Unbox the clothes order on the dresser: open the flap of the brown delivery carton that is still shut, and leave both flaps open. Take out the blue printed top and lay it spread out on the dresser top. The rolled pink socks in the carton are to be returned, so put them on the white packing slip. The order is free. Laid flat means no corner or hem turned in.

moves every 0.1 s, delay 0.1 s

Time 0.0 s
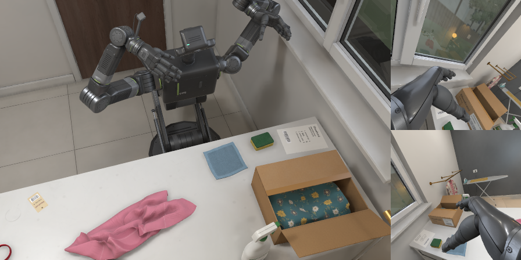C553 R482728496583556508524479405096t515488623i521606624m504606625r487607622l472604602e398773496 L583734545509537407400504492096t515512623i521394624m504394625r487393622l472396602e594764636

hold
R500497500 L500497500
R499491502e502493500 L499491502e495492507
R499484503499500500500e502486502 L499484503499500500500e491483512
R499477504e502480504 L498477504e490475515
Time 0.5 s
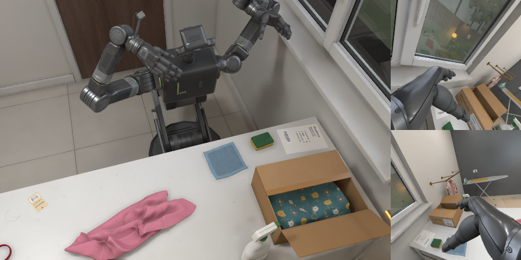C553 R482726496583556508524479405096t515488623i521606624m504606625r487607622l472604602e399772496 L583732545509537407400504492096t515512623i521394624m504394625r487393622l472396602e593763637

R499473503e503477504 L499474503e490471512
R500470501e504474505 L500471501e489469511
R500474498e502477505 L501474498e491470509
R501477497e499479505 L501477497e494472508
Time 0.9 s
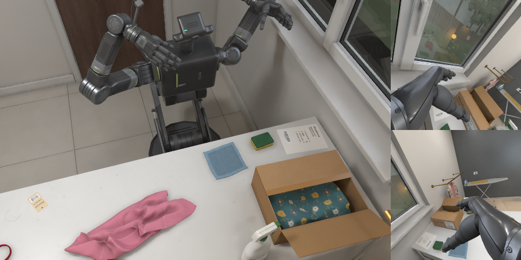C553 R481714498583556508524478405096t515488623i521606624m504606625r487607622l472604602e400763498 L583721547509536407400504492096t515512623i521394624m504394625r487393622l472396602e589752643

R501479498e499481504 L500479498e495473507
R501479498e499480504 L500478498e495473507
R500479498e499480504 L500478498e495473506
R500479497e499481504 L501479498e496474505
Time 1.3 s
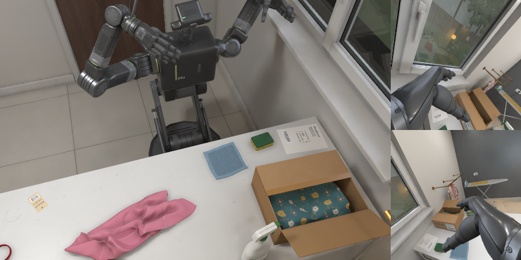C553 R482707498583556508524478405096t515488623i521606624m504606625r487607622l472604602e400754500 L583713547509536407400504492096t515512623i521394624m504394625r487393622l472396602e586740646

R501480497e499481503 L501479498e496475505
R501479497e500480503 L501479497e496474505
R501479497e500480503 L501479496e495473504
R501479496e500480503 L501479496e495473504
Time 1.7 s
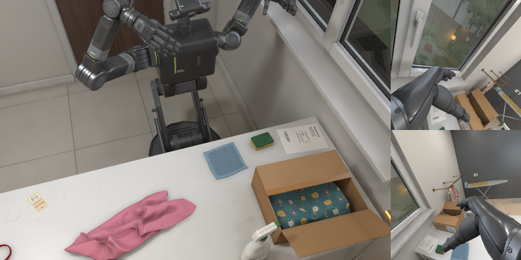C553 R482697497583556508524478405096t515488623i521606624m504606625r487607622l472604602e400746501 L583704546509536407400504492096t515512623i521394624m504394625r487393622l472396602e584730648

R501482496501500500500e499482502 L501482497501500500500e496475504
R501486496e497485501 L501486497e498477505
L501492497e499485503
R501498497 L501498497e499494501
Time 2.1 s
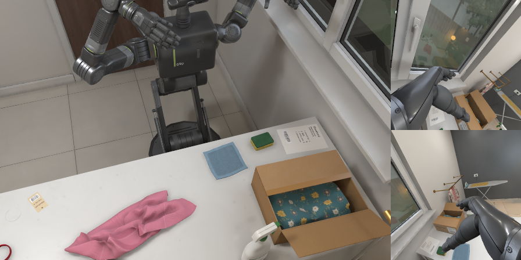C553 R482690496583556508524479405096t515488623i521606624m504606625r487607622l472604602e399738502 L583697546509537407400505492096t515512623i521394624m504394625r487393622l472396602e583720649

hold
hold
L500498499
hold
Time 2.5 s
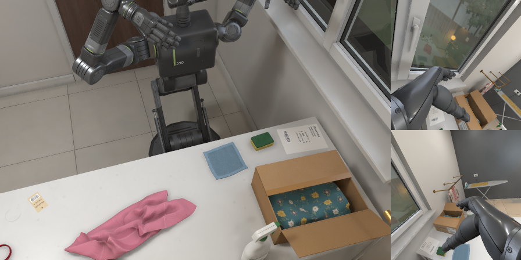C553 R482691496583556508524479405096t515488623i521606624m504606625r487607622l472604602e399738502 L583697545509537407400505492096t515512623i521394624m504394625r487393622l472396602e583718650

L502499500500501500500
L508502501501504499500e520514496
L517506503502508497500e538528492
L527510505503513496500e548542491
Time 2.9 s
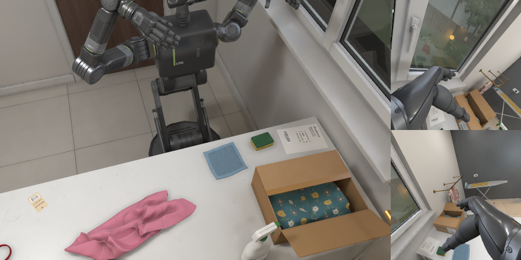C553 R482690496583556508524479405096t515488623i521606624m504606625r487607622l472604602e399738502 L584697546508537407400505494096t515512623i521394624m504394625r487393622l472396602e585720649

L533512506503516495500e548551490
L534514506504517495500e546555484
L532515504504517494500
L530515500505516493500
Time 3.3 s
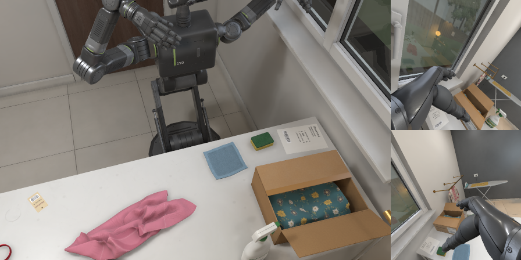C553 R482690496583556508524479405096t515488623i521606624m504606625r487607622l472604602e399738502 L597703549489542410402512518096t515512623i521394624m504394625r487393622l472396602e605739645

L527516495505516492500
L524515491505515491500
L521515489504514491500
L516512490504511493500
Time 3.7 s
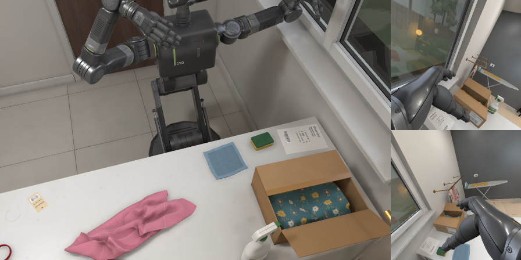C553 R482690496583556508524479405096t515488623i521606624m504606625r487607622l472604602e399738502 L607710548474549417411521540096t515512623i521394624m504394625r487393622l472396602e619760629

L511509492503509495500
L505504496
hold
hold
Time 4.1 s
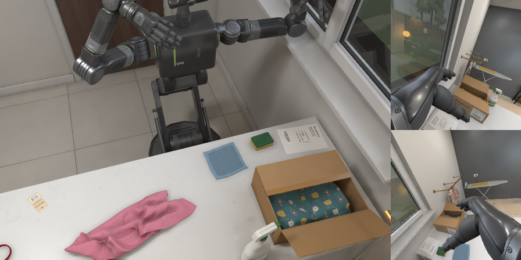C553 R483690495583556508524479405096t515488623i521606624m504606625r487607622l472604602e399738502 L612713545469553421417524550096t515512623i521394624m504394625r487393622l472396602e624769613

hold
hold
hold
L499499498
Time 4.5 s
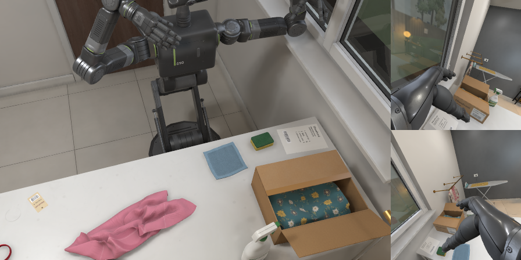C553 R482690496583556508524479405096t515488623i521606624m504606625r487607622l472604602e399738502 L611713546469553421416525549096t515512623i521394624m504394625r487393622l472396602e624769613

L498498498
L498498498
hold
hold
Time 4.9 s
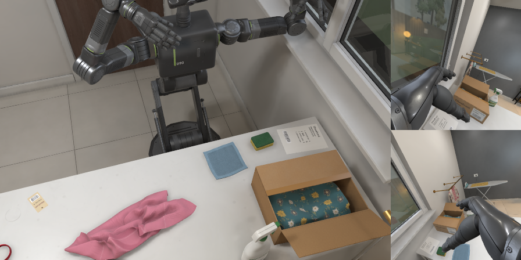C553 R482690496583556508524479405096t515488623i521606624m504606625r487607622l472604602e399738502 L611713545469553421416524549096t515512623i521394624m504394625r487393622l472396602e624768614

hold
Lt501500500i500499500
Lt520488503i501493497m500496500r500499500
Lt550458495i502483492m500486497r499491497l499498499
Lt558429477i504469479m500466488r498484494l495492495
Lt532413458i504471478m500467485r496471483l491486489
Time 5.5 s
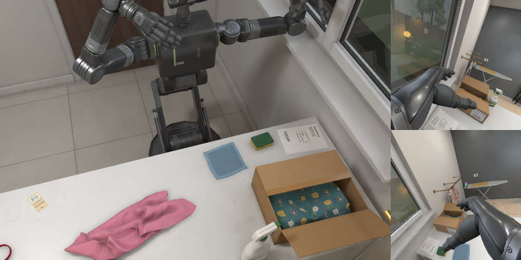C553 R482690496583556508524479405096t515488623i521606624m504606625r487607622l472604602e399738502 L611713545469553421416524549088t554487623i522383619m504383624r487387620l471394601e624768614

Lt492424457i503481484m500473483l491486487
Lt477455474i502491491r498486489
Lt483483491i501497496m501492492r499495495l497495493
Lt493496498i500508506m501501500r499499499l498496495
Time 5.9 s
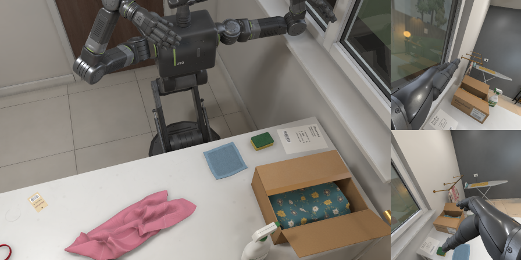C553 R482690496583556508524479405096t515488623i521606624m504606625r487607622l472604602e399738502 L611713545469553421416524549032t565402577i526360602m504350606r483362604l462381591e624768614

Lt501501501i498530512m500522513r501511507l499500500
Lt504504503i497547505m500548515r502534513l502519510
Lt504505504i498544495m500554503r503550505l506539509
Lm500538495r502542496l506542500
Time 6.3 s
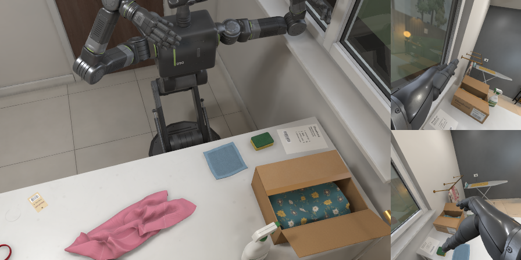C553 R482690496583556508524479405096t515488623i521606624m504606625r487607622l472604602e399738502 L611713545469553421416524549001t561400577i524394616m504374618r484376612l462385594e624768614

Lt502503501i500508496m500517495r502526491l504529492
Li500504496m500508497
Li500503497l500505497
L500500496500500499500i500503498m500504498r500502499l500502498
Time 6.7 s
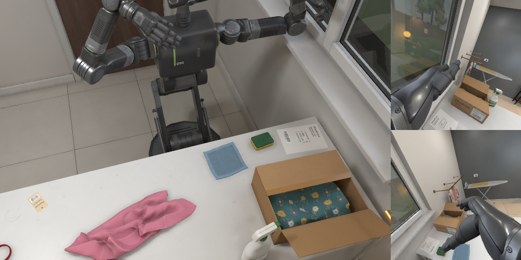C553 R482690496583556508524479405096t515488623i521606624m504606625r487607622l472604602e399738502 L611713545469553421416524549000t563404579i523418607m504413613r487421606l468430592e624768614

L503502485501501496500
L508505472502503493500i500506496m500507495r500506495l501505496e502501496
L513508459502504490500i500502499m500503499r500502499l500502499e504503481
L516510449502505489500i500504497m500505497r500505497l500504497e505507465
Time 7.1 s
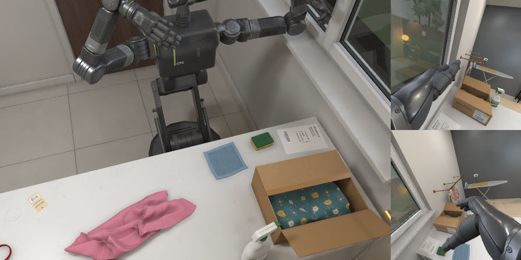C553 R482690496583556508524479405096t515488623i521606624m504606625r487607622l472604602e399738502 L614715538471556423420529552000t564405579i523424602m505420608r487426603l469435589e624768614

L517511443503505488500i500500501m500500501r500501501l500500501e504506459
L517511442503505487500i500503498m500504498r500504498l501503498
L516511443502504486500i500501500m500501500r500501500l500501500
R498499500 L515511444502504486500i500503498m500503498r500503498l500503498
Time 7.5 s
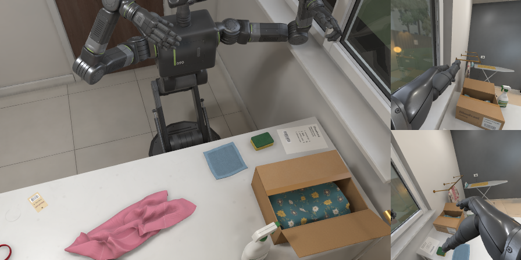C553 R483691495583556508524479405096t515488623i521606624m504606625r487607622l472604602e399738502 L621720516475564427430540559000t564405579i523426601m505423607r487429602l469437588e625770599

L511512445502504486500i500502500m500501500r500501500l500501500
L507513444503505486500i500503498m500503498r500503498l501502498
L501514443503505487500i500502499m500502499r500501499l500501500
L495515443502504487500i500503498m500503498r500503498l500502498
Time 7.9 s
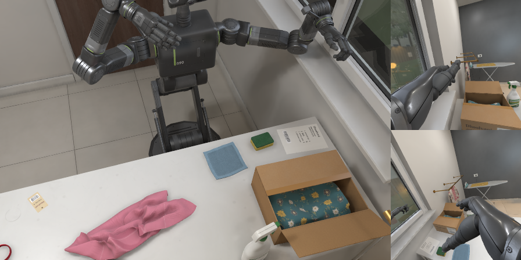C553 R482690496583556508524479405096t515488623i521606624m504606625r487607622l472604602e399738502 L625725493484571431443550565000t564405579i523429600m505426606r487431601l470439586e624772583

L488516445502504487500i500501500r500502499l500501500
L482516448502504487500i500502498m500503498r500503498l500502498
L475516450502504488500i500501499m500502499r500501499l500501500
L470516453502503489500i499502498m500502498r500502498l500502498
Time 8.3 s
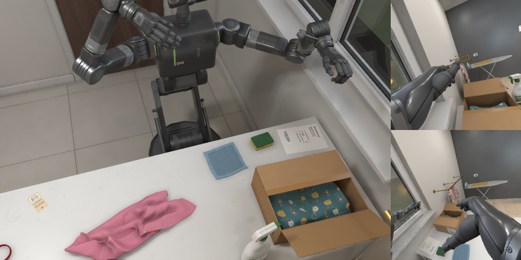C553 R482691495583556508524479405096t515488623i521606624m504606625r487607622l472604602e399738502 L621733471492576435457556570000t564405579i523431598m505429604r487434599l469441585e619773568

L466517455502503489500i500501500m500501500r500501500l500501500
L464517458501503489500i500502498m500502498r500502498l500502499
L464517459501503490500i500501500m500501500r500501500l500501500
L466516461502502491500i500501500m500501499r500501499l500501499e482498473
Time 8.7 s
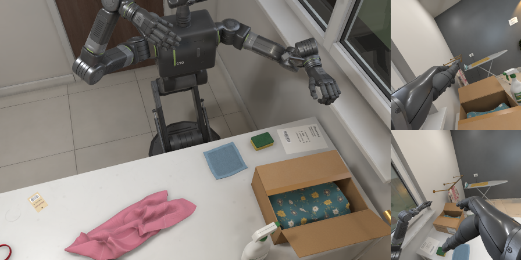C553 R482691495583556508524479405096t515488623i521606624m504606625r487607622l472604602e399738502 L607740453501578437469560574000t564405579i523433597m505431602r487436597l470443584e612774555

L471513468501502492500
L479509478501501494500
L489503490500501497500
hold
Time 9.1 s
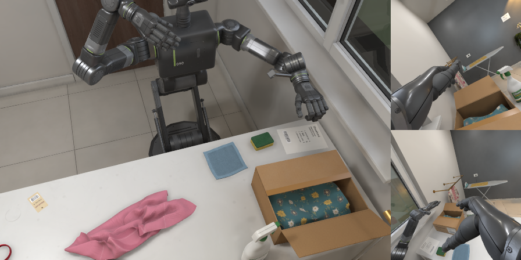C553 R482691495583556508524479405096t515488623i521606624m504606625r487607622l472604602e399738502 L597745440508579439477561576000t564405579i523434597m505431602r487436597l470443583e606774546

hold
hold
hold
hold
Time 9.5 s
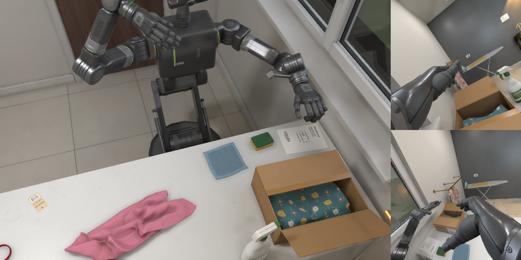C553 R482691495583556508524479405096t515488623i521606624m504606625r487607622l472604602e399738502 L597745440508579439477561576000t564405579i523434597m505431602r487437597l470443583e605774546

hold
L501499503
hold
hold
hold
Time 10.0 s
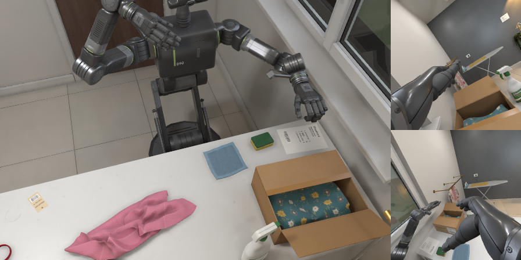C553 R482691495583556508524479405096t515488623i521606624m504606625r487607622l472604602e399738502 L597746441508579439477561576000t564405579i523434597m505431602r487437597l470443583e605774546

hold
R500501501 L499500501
R500507500e503509497 L500507501e496514494
R500516500e504518495 L500517500e493529489
R500525499501500500500e503525494 L500527499501500500500e492539487
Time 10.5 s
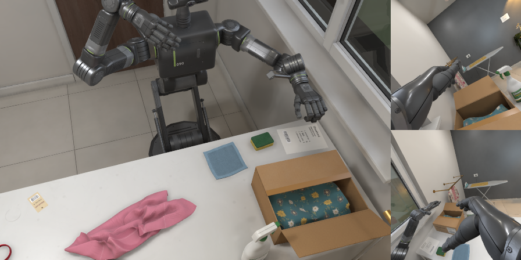C553 R482693495583556508524479405096t515488623i521606624m504606625r487607622l472604602e399739502 L597748441508578439477561576000t564405579i523434597m505431602r487437597l470443583e605776545

R501528499e501527494 L500529499e493539489
R500525500e501524494 L500524501e496534491
R499522502e502522495 L499522501e497531491
R499520504e502521495 L499519502e497530490
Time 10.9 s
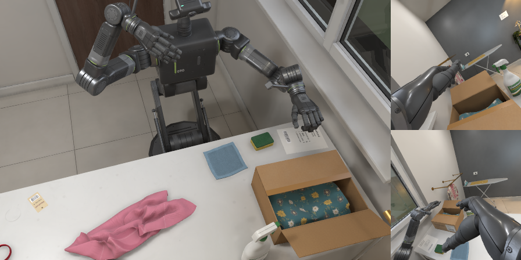C553 R482704494583556509523480405096t515488623i521606624m504606625r487607622l472604602e400750499 L597759440508579439477561576000t564405579i523434597m505431602r487437597l470443583e602791541

R499519503e504520494 L499518502e496530489
R499513503e506515495 L499511503e495526487
R499505504499500500500e505507497 L499502503499500500500e495516489
hold
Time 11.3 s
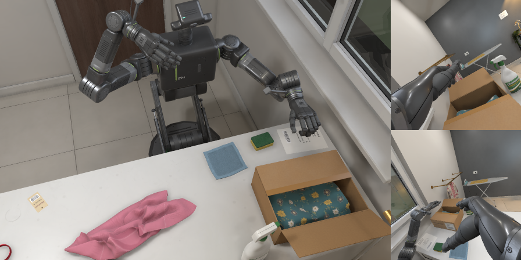C553 R482711494583556509524480405096t515488623i521606624m504606625r487607622l472604602e401758497 L597766440508579439477561576000t564405579i523434597m505431602r487437597l470443583e601803537

L500496503
hold
R500500501
hold
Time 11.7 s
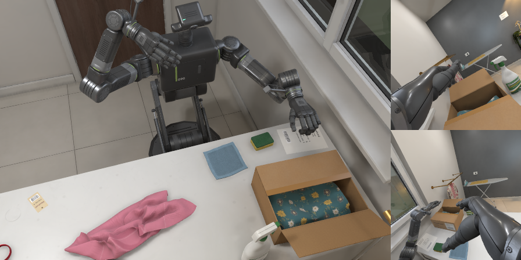C553 R482710496583556508524479405096t515488623i521606624m504606625r487607622l472604602e402758497 L597765441508578438477562575000t564405579i523434597m505431602r487437597l470443583e600804535

L501506497
L504516491501500500500
L507528484
L510537477501500501500
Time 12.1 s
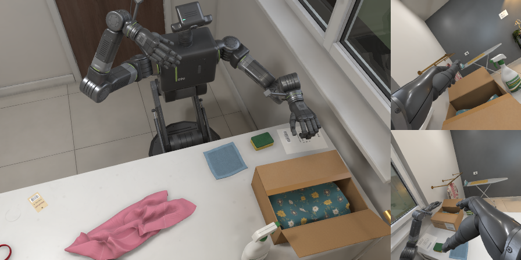C553 R482710495583556508524479405096t515488623i521606624m504606625r487607622l472604602e402758497 L598770438508579439477561576000t564405579i523434597m505431602r487437597l470443583e600806536

L511544473
L512546471501500500500
L511545471502500500500
L512545469503500501500
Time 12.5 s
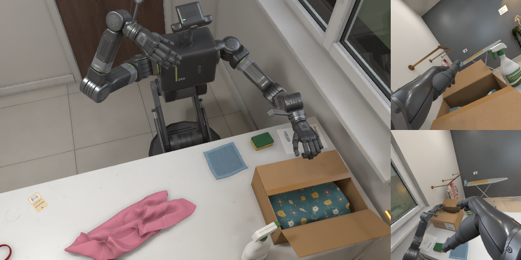C553 R482711495583556508523479405096t515488623i521606624m504606625r487607622l472604602e402758497 L602785429507580440477559577000t564405579i523434597m505431602r487437597l470443583e597812535

L511542466505500502500
L511540463506500502500
L509536465507500501500
L508535470506500501500
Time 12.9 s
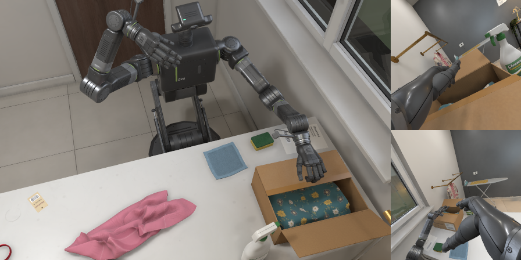C553 R482711495583556508523479405096t515488623i521606624m504606625r487607622l472604602e402758497 L606803415505584446476553581000t564405579i523434597m505431602r487437597l470443583e591811530

L506532477505500501500
L503530488
L501528498501500500500
L500525508
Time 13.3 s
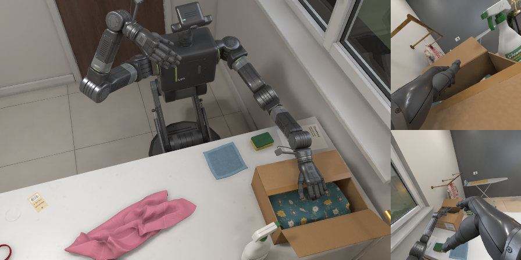C553 R482711495583556508523479405096t515488623i521606624m504606625r487607622l472604602e402758497 L609819405503588453475547585000t564405579i523434597m505431602r487437597l470443583e583802523

L498518515
L495509522
L494500525
L493494526
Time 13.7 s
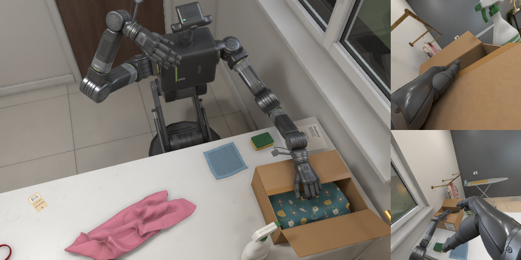C553 R482711495583556508524479405096t515488623i521606624m504606625r487607622l472604602e402758497 L607825411504588453475547585000t564405579i523434597m505431602r487437597l470443583e587814528

L494489524
L495479519499500500500
L497469513e509494505
L497465510498500500500e508489501
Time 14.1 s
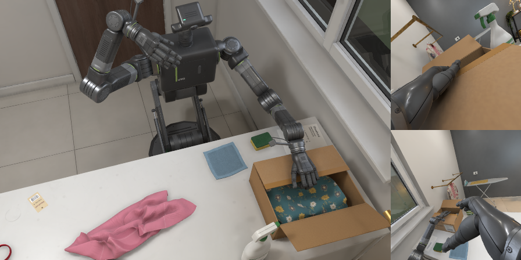C553 R482711495583556508524479405096t515488623i521606624m504606625r487607622l472604602e402758497 L605820419504588452475547584000t564405579i523434597m505431602r487437597l470443584e592821534

L498464511498500499500
L497464514498500499500l501500500
L495463519497500499500
L493462527497500500500
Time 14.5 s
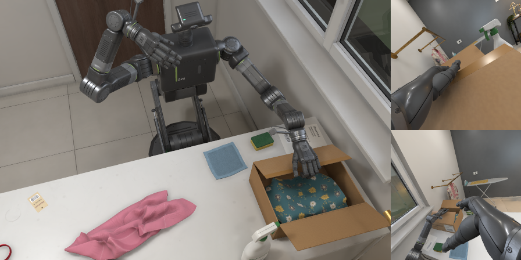C553 R482711495583556508524479405096t515488623i521606624m504606625r487607622l472604602e402758497 L605808423504587450476549584000t564405579i523434597m505431602r487437597l470443584e595817535

L492464534497499500500
L490468541497499499500
L489476546497500499500
L488486549
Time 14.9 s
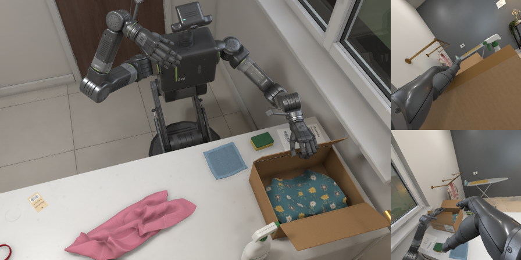C553 R482711495583556508524479405096t515488623i521606624m504606625r487607622l472604602e402758497 L602793435506584446475554581000t564405579i523434597m505431602r487437597l471443584e600818540

L488494551499500500500
L487503550
L488512549l499499499
L489520546l499500500
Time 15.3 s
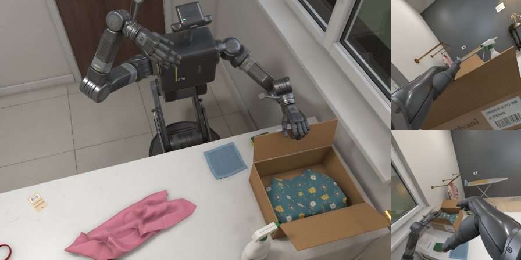C553 R482711495583556508524479405096t515488623i521606624m504606625r487607622l472604602e402758497 L596791457506582444476556579000t564405579i523434597m505431602r487437597l470443584e606823551

L489528543e510521542
L490535537
L492538530
L495534521
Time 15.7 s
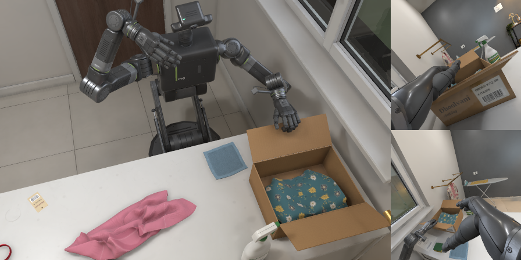C553 R482710495583556508524479405096t515488623i521606624m504606625r487607622l472604602e402758497 L592803474506582444476556579000t564405579i523434597m505431602r487437597l470443584e610832567

L497524513
L498513506
hold
hold
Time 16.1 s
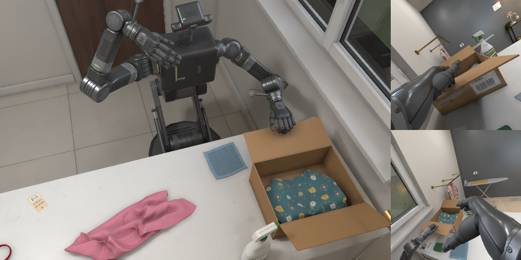C553 R482711495583556508524479405096t515488623i521606624m504606625r487607622l472604602e402758497 L591812478506583444476556580000t564405579i523434597m505431602r487437597l470443584e609838577

hold
L500499501
hold
L501491499
L501480497
L502468492
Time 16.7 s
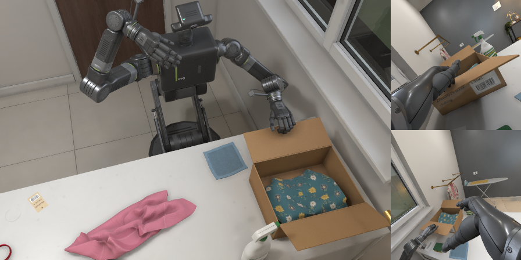C553 R482711495583556508524479405096t515488623i521606624m504606625r487607622l472604602e402758497 L592811478506583444476555580000t564405579i523434597m505431602r487437597l470443584e610837577

L504460486501500499500
L509460476503498499500
L513466467506497498500
L516475459508496497500
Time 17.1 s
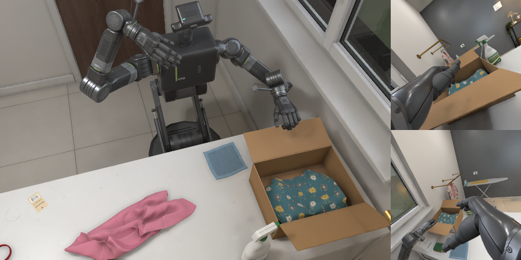C553 R482710495583556508523479405096t515488623i521606624m504606625r487607622l472604602e402758497 L594797472507584446475554581000t564405579i523434597m505431602r487437597l470443584e611828564

L517482454509495497500
L518490452510495498500
L518496452511495498500
L516503453511495499500
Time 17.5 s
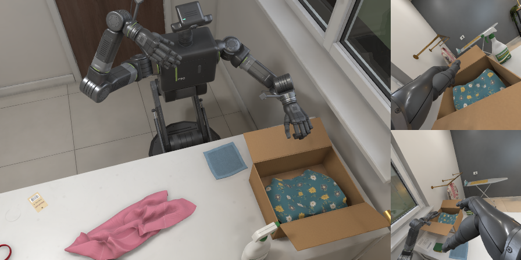C553 R482711495583556508523479405096t515488623i521606624m504606625r487607622l472604602e402758497 L600790457512589456473545585000t564405579i523434597m505431602r487437597l470443584e606814546

L514510455511495500500
L512512462509496501500
L509511471507497501500
L506507484
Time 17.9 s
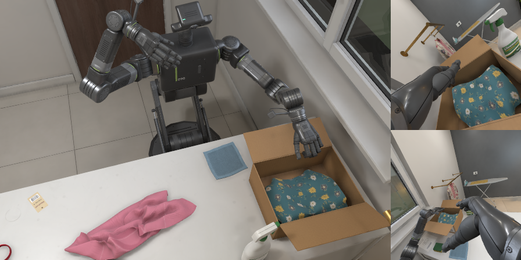C553 R482711495583556508523479405096t515488623i521606624m504606625r487607622l472604602e402758497 L606793437514596474467529590000t564405579i523434597m505431602r487437597l470443584e597802532

L503504494501499500500
L501501500
hold
hold
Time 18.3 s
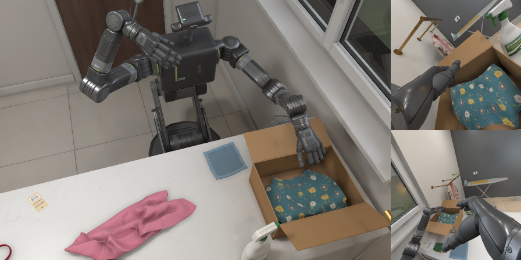C553 R482711495583556508524479405096t515488623i521606624m504606625r487607622l472604602e402758497 L608795433514597478465526590000t564405579i523434597m505431602r487437597l470443584e594799529

Le503498501
Le509492506
L500498501e513485509
Le514481511
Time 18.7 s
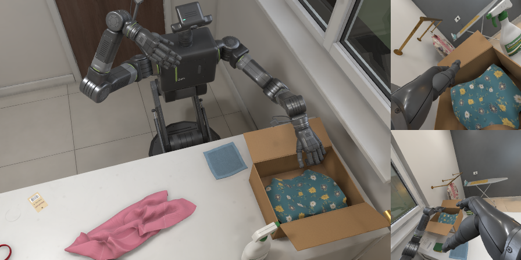C553 R482711495583556508523479405096t515488623i521606624m504606625r487607622l472604602e402758497 L608795432514596478465526590000t564405579i523434597m505431602r487437597l470443584e596798530

Le513481511
Le512480511
Le510480510
Le509479510
